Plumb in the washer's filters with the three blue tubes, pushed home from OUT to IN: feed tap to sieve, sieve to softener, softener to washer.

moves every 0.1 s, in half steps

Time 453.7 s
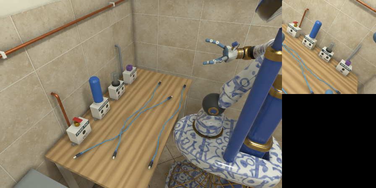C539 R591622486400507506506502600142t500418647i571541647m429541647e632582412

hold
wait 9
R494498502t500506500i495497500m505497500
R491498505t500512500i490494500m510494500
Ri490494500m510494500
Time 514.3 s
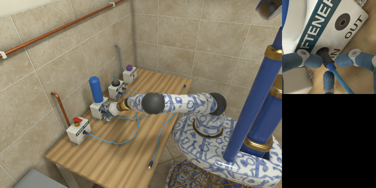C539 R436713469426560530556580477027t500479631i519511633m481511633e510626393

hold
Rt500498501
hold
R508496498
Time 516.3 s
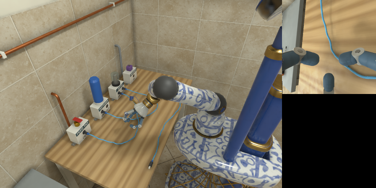C539 R478697428430561463553579529034t500475633i521512633m478512633e521605391

R541502446503460495500
R544500448502460493500e504498488
R543500446504462492500e510498480
R543500444506462492500e517494474
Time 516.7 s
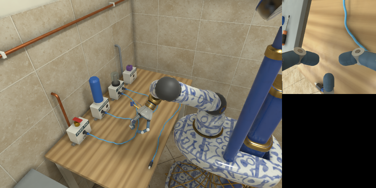C539 R488697416446565447546576546034t500475633i521512633m478512633e523605388

R543500444508462493500e522492470
R544500441508462493500e528492463
R545502439508464493500e533494460
R545508437508464493500e534496457
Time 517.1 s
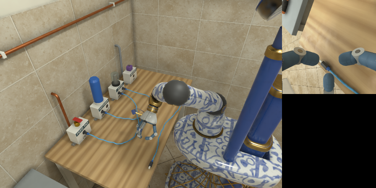C539 R498698402465571439535570562034t500475633i521512633m478512633e530603380

R543516433509464495500e535500453
R536530436509468495500e527512455
R526546445507472496500e510526461
R517552461506478498500e494536470
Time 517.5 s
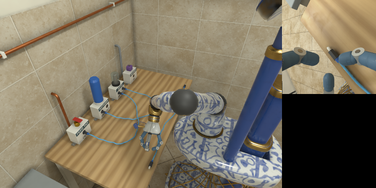C539 R506706389482576437521565573034t500475633i521512633m478512633e535605370

R506552475504488499500e487538479
R499544484502496499500e484534490
R499532490500498500500e487526494
R501520496
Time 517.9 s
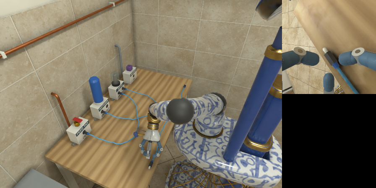C539 R506715386485577437518564575034t500475633i521512633m478512633e532613367

hold
hold
hold
hold
R508510491
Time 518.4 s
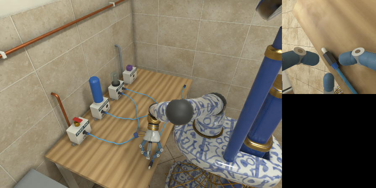C539 R506716386485577438518564574034t500475633i521512633m478512633e532614367

R515522482500498500500
R513530483
R509534489500498500500
R504530494e489530493
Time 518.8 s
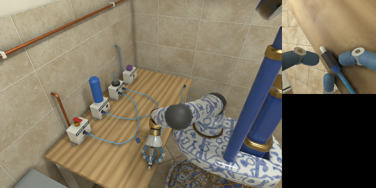C539 R509723382486577437517564575033t500475633i521512633m478512633e531618365

R504522499
R502514499m500502500
hold
Ri500505502
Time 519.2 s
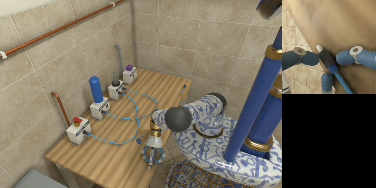C539 R509724383485577438517564575031t500475633i522508631m479508631e531620364

Ri501506502m499506502
Rt500503500i498505502m502504502
Rt500506500i496503502m504502502
hold
Rt500504500i495502501m505501501
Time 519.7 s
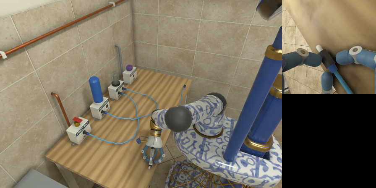C539 R509724383485577438516563576026t500480633i521507632m481507632e531620364

Rt500504500i495502501m505501501
Ri494502501m505501501
Rt500501500m505501501
Rt500498500i494502501m505500501
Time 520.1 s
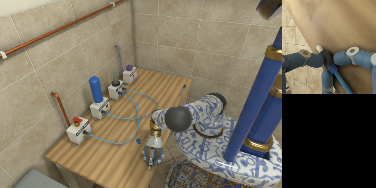C539 R509724383485577438516564575020t500482632i518505632m484506632e531620364

Rt500498500i494502500m505500500
Ri494502500m506500500
Ri494502501m506500500
Rt500501500i498504500m503502499
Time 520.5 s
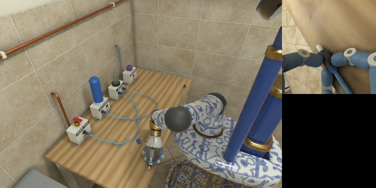C539 R509724383486577438517564575017t500480632i515503632m487504633e530620364

Rt500503498i495503498m505501497
Rt500504498i494502497m506501496
Rt500504498m506500497
hold
R499504496t500502500
R495490497
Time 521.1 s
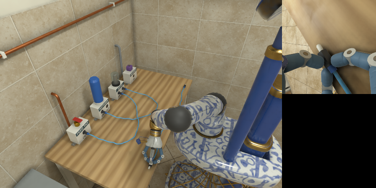C539 R509724383486577438517564575014t500483631i515504631m487504632e530620364

R491472499i494501498m506500497
R488450502498502501500t500502499i493500497m507499496e521460506
R487434504496508501500e528448508
R477422512494518502500i495498497m506498497e531440517
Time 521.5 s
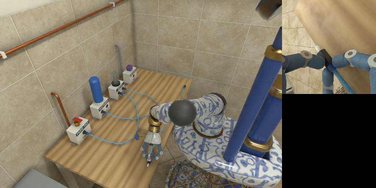C539 R507714383484576437519565574013t500485631i514506632m488505632e535611365

R466420526492526502500t500501500
R464442552489532504500
R462466576489534504500e462488552
R460482585489534506500i494498497e450506552
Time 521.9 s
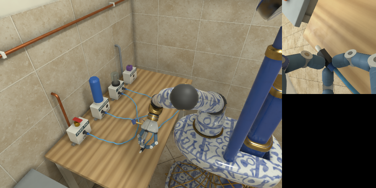C539 R498701394467571438533571563013t500485631i514506632m488505632e534602374

R465490581489534506500e450510554
R469494580492536507500e458510552
R471496577492536507500e463510548
R471498573494536506500e468510544
